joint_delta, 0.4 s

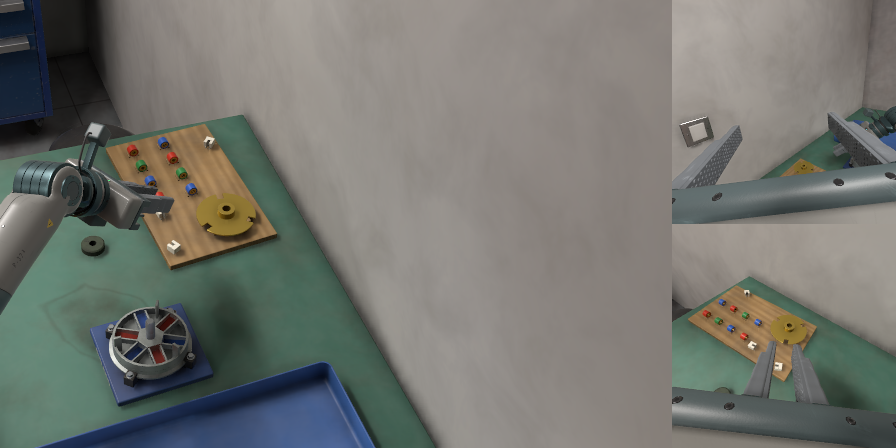R joints -7 64 -2 126 45 -50 -156, 574 -414 164, 75 20 -63, 26 -97 0, 24. L joints 37 13 -17 138 -129 73 10, 560 -12 463, 55 -83 -7, -83 -55 6, 128. Torso joints 815. Camera 18 -1344 1222, 51 49 -71, 77 -63 12

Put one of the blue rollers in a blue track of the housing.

R509509466486485525512500 L499500500500500499499500
